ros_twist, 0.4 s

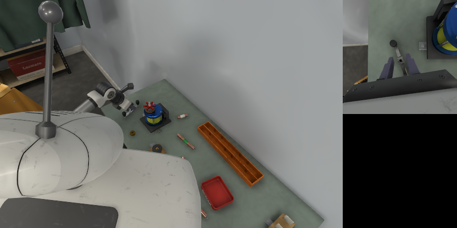R 766 118 44, 46 -25 -85, -59 -80 -9, 33. Camera 28 -186 826, 67 8 -74, 11 -99 -1

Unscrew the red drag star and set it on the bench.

twist: {linear: {x: -0.030, y: -0.053, z: 0.110}, angular: {x: 0.58, y: 0.00, z: -1.00}}
gripper: {position: 0.068}
